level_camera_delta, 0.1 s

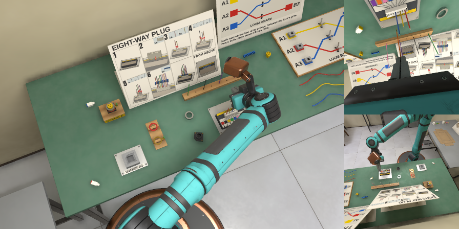R 238 1228 590, -27 73 63, -92 0 -39, 1. Camera 1392, 0 93 37, 100 0 0

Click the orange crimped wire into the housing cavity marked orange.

R514503472500500499499
